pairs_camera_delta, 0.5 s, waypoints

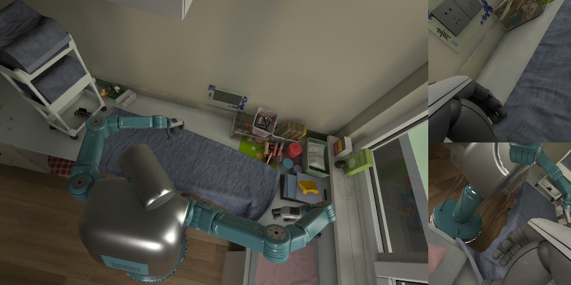R 317 362 1009, -13 54 83, -95 -30 4, 32, tips 15 23 125, 21 70 126, 4 70 125. L -226 -76 1315, -10 42 90, -72 60 -36, 31, tips 15 -23 124, 21 -69 125, 4 -70 125. Camera 1928, 15 -46 -88

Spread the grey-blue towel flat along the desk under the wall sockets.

R: position x=-69 y=+32 z=+88 rotation rx=+1.1 ry=+9.9 rz=-3.0 grip=+1 thumb thumb_x=+0 thumb_y=+0 thumb_z=+0 index index_x=+0 index_y=+0 index_z=+0 middle middle_x=+0 middle_y=+0 middle_z=+0 | L: position x=+0 y=-3 z=+5 thumb thumb_x=+0 thumb_y=+0 thumb_z=+0 index index_x=+0 index_y=+0 index_z=+0 middle middle_x=+0 middle_y=+0 middle_z=+0
